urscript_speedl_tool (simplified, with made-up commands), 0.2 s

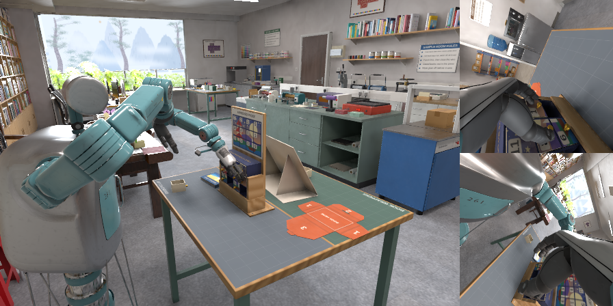R -199 255 890, 30 94 17, -48 0 88, 68, tips 15 5 125, 21 88 125, 4 88 126. L 11 471 1147, 37 90 20, -48 0 88, 68, tips 15 -5 124, 21 -88 125, 4 -88 125. Base. Camera 628, -1 30 95, 100 3 0

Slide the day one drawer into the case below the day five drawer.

right: speedl(in_tool([0.000, 0.000, 0.000, 0.00, 0.00, 0.00]), a=5)
right: rq_move(73)
right: set_thumb([0.000, 0.000, 0.000])
right: set_index([0.000, 0.000, 0.000])
right: set_middle([0.000, 0.000, 0.000])
left: speedl(in_tool([-0.013, 0.001, 0.004, 0.00, 0.00, 0.00]), a=5)
left: rq_move(74)
left: set_thumb([0.000, 0.000, 0.000])
left: set_index([0.000, 0.000, 0.000])
left: set_middle([0.000, 0.000, 0.000])
set_base([0.000, 0.000, 0.00])
